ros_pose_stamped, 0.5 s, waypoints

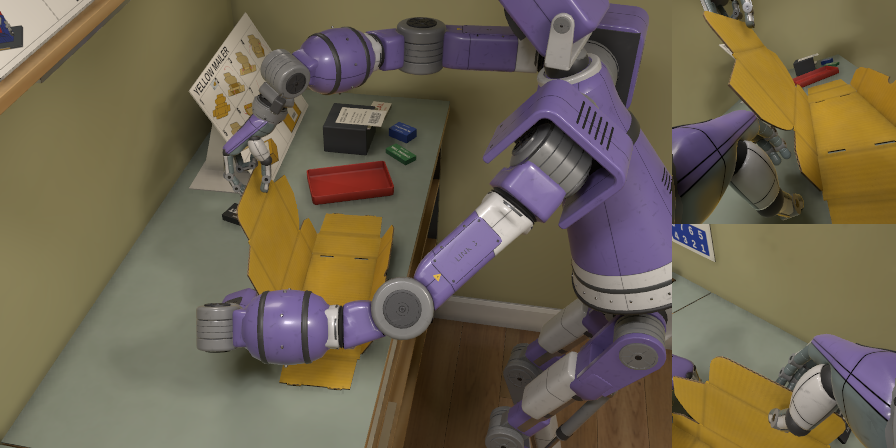R 583 186 1056, -26 20 -94, 94 27 -20, 23, tips 15 27 124, 23 66 125, 6 64 125, -10 40 67. L 500 352 868, -14 -32 -94, -52 83 -21, 45, tips 15 -16 124, 23 -76 125, 6 -77 125, -10 -40 66. Base. Camera -61 1258 1921, 32 -72 -61, -92 -38 -4
right_pose: {position: {x: 0.5825, y: 0.1861, z: 1.0558}, orientation: {x: -0.603, y: -0.780, z: -0.001, w: 0.168}}
right_gripper: {position: 0.0230}
right_thumb: {thumb_x: 0.0154, thumb_y: 0.0269, thumb_z: 0.1239}
right_index: {index_x: 0.0235, index_y: 0.0657, index_z: 0.1253}
right_middle: {middle_x: 0.0061, middle_y: 0.0642, middle_z: 0.1251}
right_ring: {ring_x: -0.0101, ring_y: 0.0401, ring_z: 0.0665}
left_pose: {position: {x: 0.4999, y: 0.3516, z: 0.8678}, orientation: {x: 0.256, y: -0.951, z: 0.137, w: 0.108}}
left_gripper: {position: 0.0455}
left_thumb: {thumb_x: 0.0154, thumb_y: -0.0162, thumb_z: 0.1244}
left_index: {index_x: 0.0234, index_y: -0.0764, index_z: 0.1255}
left_middle: {middle_x: 0.0061, middle_y: -0.0769, middle_z: 0.1254}
left_ring: {ring_x: -0.0101, ring_y: -0.0403, ring_z: 0.0663}
base: {forward: 0.0000, left: 0.0000, turn_left: 0.000}

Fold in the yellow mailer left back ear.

right_pose: {position: {x: 0.5826, y: 0.1860, z: 1.0557}, orientation: {x: -0.603, y: -0.780, z: -0.001, w: 0.168}}
right_gripper: {position: 0.0088}
right_thumb: {thumb_x: 0.0154, thumb_y: 0.0324, thumb_z: 0.1240}
right_index: {index_x: 0.0235, index_y: 0.0562, index_z: 0.1253}
right_middle: {middle_x: 0.0061, middle_y: 0.0544, middle_z: 0.1252}
right_ring: {ring_x: -0.0101, ring_y: 0.0401, ring_z: 0.0666}
left_pose: {position: {x: 0.4999, y: 0.3516, z: 0.8677}, orientation: {x: 0.256, y: -0.951, z: 0.137, w: 0.108}}
left_gripper: {position: 0.0369}
left_thumb: {thumb_x: 0.0154, thumb_y: -0.0199, thumb_z: 0.1240}
left_index: {index_x: 0.0244, index_y: -0.0733, index_z: 0.1255}
left_middle: {middle_x: 0.0061, middle_y: -0.0723, middle_z: 0.1242}
